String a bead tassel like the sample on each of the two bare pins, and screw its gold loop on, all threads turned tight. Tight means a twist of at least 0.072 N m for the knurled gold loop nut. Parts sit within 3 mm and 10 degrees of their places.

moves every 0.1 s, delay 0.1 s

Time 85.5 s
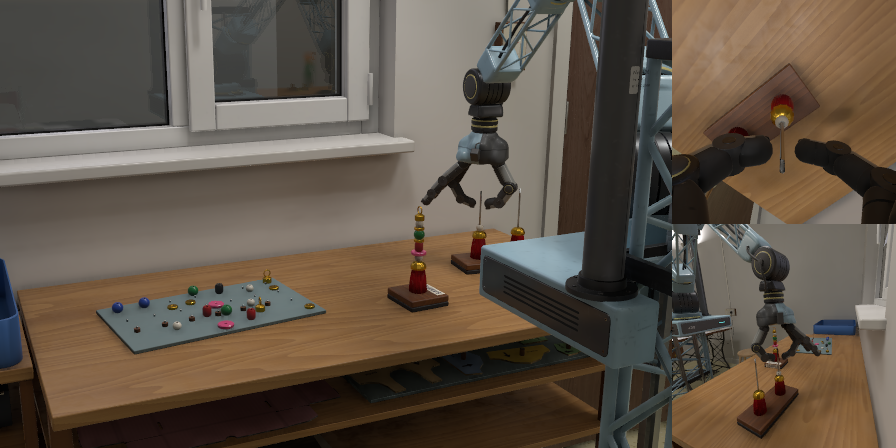C516 R585627732500600501409499540020t500477658i530621660m500521660r470624658e615489647

R495465497499499500500i500502498
R490476494499498500500
R479486487499497499500
R467493479500496499500r500501499
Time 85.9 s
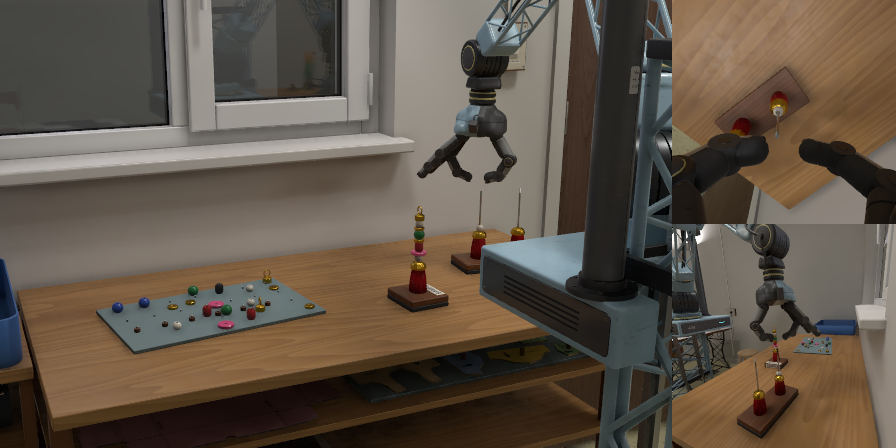C516 R582613730500600500408499539027t500474658i530624657m500524660r470624658e615482640

R459501474500495500500i500501500
R455506471500494500500
R455509471500494500500r500502498
R454509470500494500500
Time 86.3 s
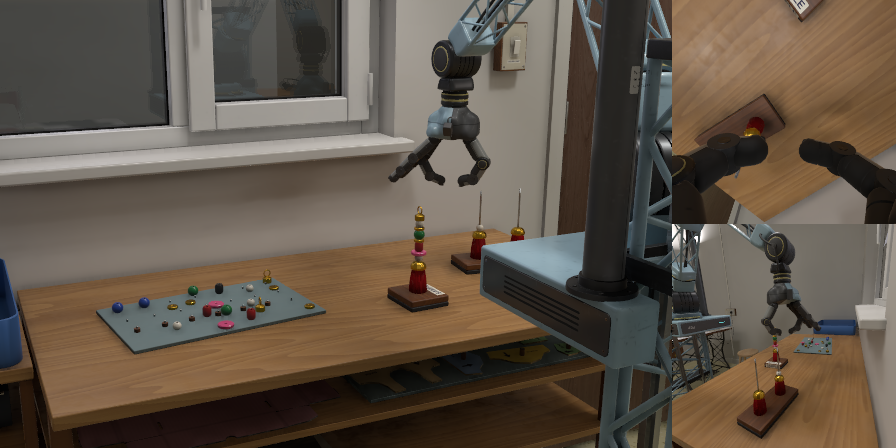C516 R563614719500600500405500531027t500473658i530625656m500524660r470623659e608479636

R455509470499494500500e483501498
R455510471499494500500
R454510471500494501500
R454510470500494501500
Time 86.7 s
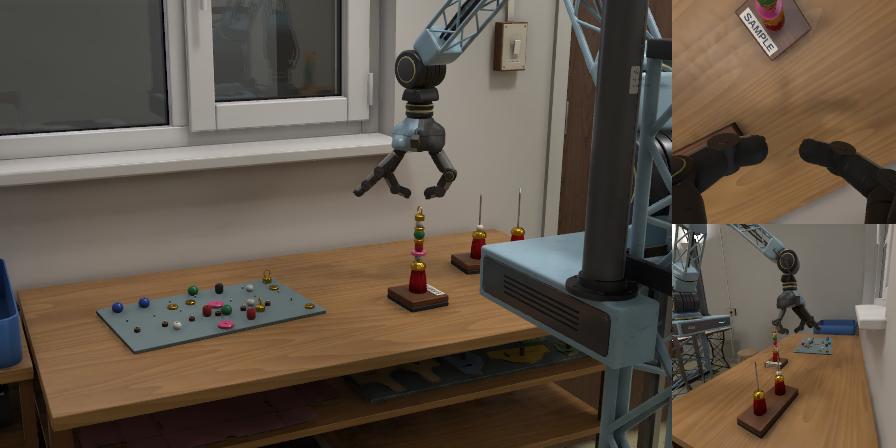C516 R543619706500600500403500522027t500473658i530625657m500524660r470623659e600479634

R455510470500494500500
R455511471500494500500
R454510470500494500500
R454509470500494501500
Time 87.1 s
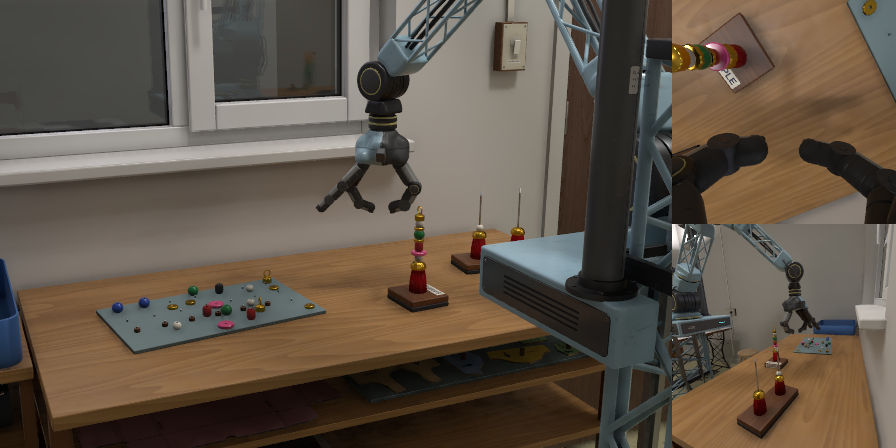C516 R523623693500600500401500513027t500473658i530625657m500524660r470623659e589481632

R454509471500494501500
R455510471500494500500
R455510471500495500500
R455510471500495501500
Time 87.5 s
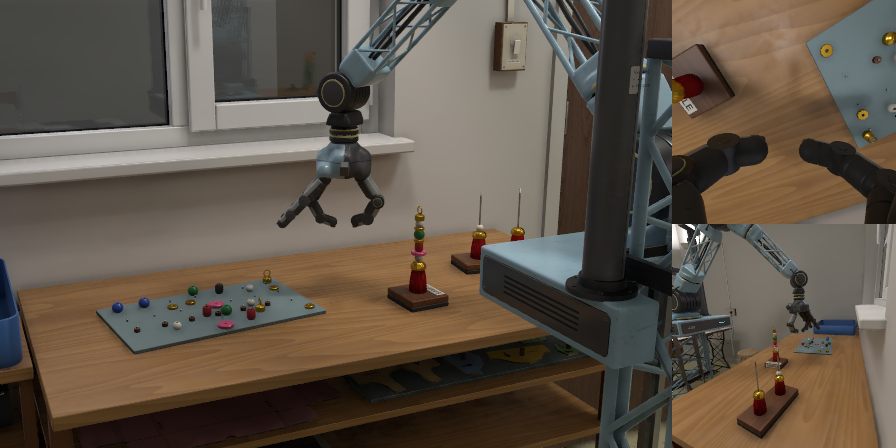C516 R503628681501600500400501504027t500473658i530625657m500524660r470623659e577484631

R455510471500494501500
R455510471500494500500
R454510470500494500500
R454510470500494501500
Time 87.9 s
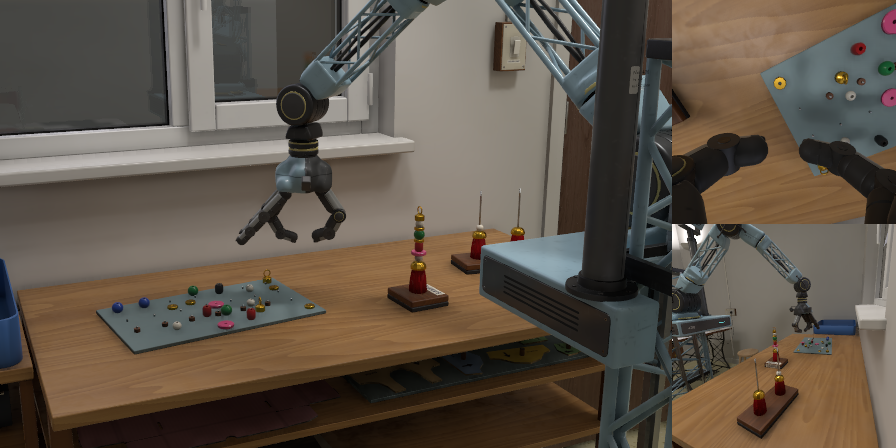C516 R483632668501600500400501496027t500473658i530625657m500524660r470623659e564489629

R455510470500494501500
R455509471500494501500
R455510471500494501500
R455510471500494500500
